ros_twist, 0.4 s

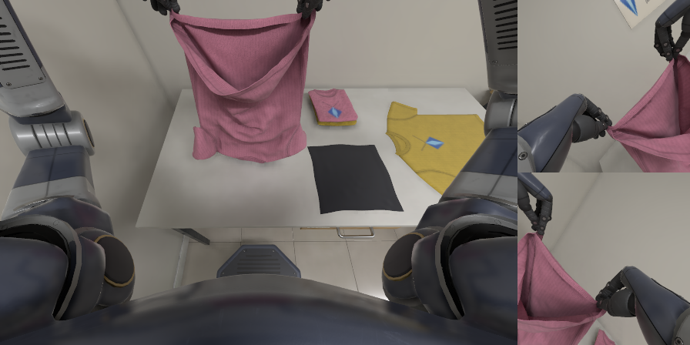R 505 -83 1290, 41 18 -89, 83 35 45, 0, tips 14 43 125, 21 50 126, 6 52 126, -12 47 122, -28 49 109. L 507 162 1290, 40 -18 -90, -82 36 -44, 0, tips 13 -55 122, 23 -56 127, 3 -44 124, -12 -47 122, -28 -49 109. Base. Head 0 60. Camera 100 0 1409, 50 0 -87, 0 -100 0

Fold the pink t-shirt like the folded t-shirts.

right_twist: {linear: {x: -0.025, y: 0.000, z: 0.106}, angular: {x: 0.06, y: -0.12, z: 0.06}}
right_gripper: {position: 0.000}
right_thumb: {thumb_x: 0.000, thumb_y: 0.000, thumb_z: 0.000}
right_index: {index_x: 0.000, index_y: 0.000, index_z: 0.000}
right_middle: {middle_x: 0.000, middle_y: 0.000, middle_z: 0.000}
right_ring: {ring_x: 0.000, ring_y: 0.000, ring_z: 0.000}
right_little: {little_x: 0.000, little_y: 0.000, little_z: 0.000}
left_twist: {linear: {x: -0.025, y: 0.000, z: 0.107}, angular: {x: -0.06, y: -0.14, z: -0.05}}
left_gripper: {position: 0.000}
left_thumb: {thumb_x: 0.000, thumb_y: 0.000, thumb_z: 0.000}
left_index: {index_x: 0.000, index_y: 0.000, index_z: 0.000}
left_middle: {middle_x: 0.000, middle_y: 0.000, middle_z: 0.000}
left_ring: {ring_x: 0.000, ring_y: 0.000, ring_z: 0.000}
left_little: {little_x: 0.000, little_y: 0.000, little_z: 0.000}
cmd_vel: {linear: {x: 0.000, y: 0.000}, angular: {z: 0.000}}
head: {pan: 0.00, tilt: 0.00}
